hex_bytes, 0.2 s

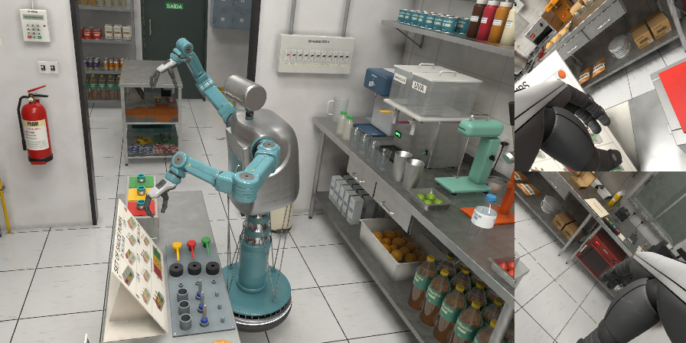R -429 552 2129, 0 100 0, -94 0 -34, 96, tips 15 -12 123, 21 106 124, 4 106 125. L -326 867 1428, -1 100 -1, 79 2 61, 34, tips 15 -23 124, 24 -71 126, 6 -71 125. Base. Camera 1039, 3 42 91, 100 -8 0

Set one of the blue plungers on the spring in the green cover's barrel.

8008008008008008000008008008008008008008008008005CB7FB86780C808864A79800800800800800800800800800800800800
